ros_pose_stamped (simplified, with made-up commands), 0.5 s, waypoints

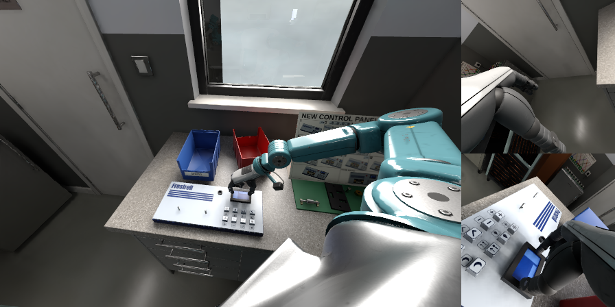R 363 -295 57, 0 0 -100, 70 72 0, 33, tips 15 14 124, 15 80 126, 7 43 74. L 419 320 352, 0 0 -100, -100 0 0, 96, tips 15 12 123, 21 -106 124, 4 -106 125. Base. Head -37 41. Camera 104 -50 564, 60 -45 -66, -60 -80 0
right_pose: {position: {x: 0.3633, y: -0.2947, z: 0.0567}, orientation: {x: -0.377, y: -0.926, z: -0.002, w: 0.001}}
right_gripper: {position: 0.0326}
right_thumb: {thumb_x: 0.0147, thumb_y: 0.0143, thumb_z: 0.1242}
right_index: {index_x: 0.0149, index_y: 0.0804, index_z: 0.1255}
right_middle: {middle_x: 0.0065, middle_y: 0.0434, middle_z: 0.0740}
left_pose: {position: {x: 0.4188, y: 0.3204, z: 0.3515}, orientation: {x: 0.707, y: -0.707, z: 0.000, w: 0.000}}
left_gripper: {position: 0.0960}
left_thumb: {thumb_x: 0.0152, thumb_y: 0.0120, thumb_z: 0.1231}
left_index: {index_x: 0.0212, index_y: -0.1057, index_z: 0.1242}
left_middle: {middle_x: 0.0041, middle_y: -0.1062, middle_z: 0.1253}
base: {forward: 0.0000, left: 0.0000, turn_left: 0.000}
head: {pan: -0.643, tilt: 0.719}

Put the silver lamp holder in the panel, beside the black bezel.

right_pose: {position: {x: 0.3639, y: -0.2947, z: 0.0746}, orientation: {x: -0.376, y: -0.926, z: -0.001, w: 0.001}}
right_thumb: {thumb_x: 0.0153, thumb_y: 0.0139, thumb_z: 0.1246}
right_index: {index_x: 0.0150, index_y: 0.0806, index_z: 0.1257}
right_middle: {middle_x: 0.0066, middle_y: 0.0435, middle_z: 0.0742}
left_pose: {position: {x: 0.4193, y: 0.3202, z: 0.3518}, orientation: {x: 0.707, y: -0.707, z: 0.000, w: 0.000}}
